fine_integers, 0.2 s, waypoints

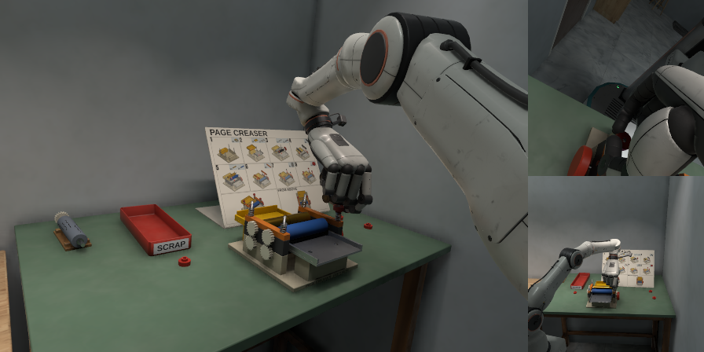R 616 -246 116, 0 -2 -100, -99 -11 0, 0, tips 28 52 152, 27 80 155, 9 64 89, -15 61 79, -31 60 72. Base. Camera 56 250 335, 87 -45 -20, -44 -89 8
61636,-24572,11551,23329,-20850,228,0,2773,5190,15189,2650,8000,15524,924,6427,8872,-1474,6119,7947,-3139,5951,7249,0,0,0

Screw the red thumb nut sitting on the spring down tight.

61661,-24448,11508,23335,-20853,203,0,2764,6963,14382,2868,6432,14844,927,6430,8862,-1508,6169,7906,-3073,5941,7250,0,16,5
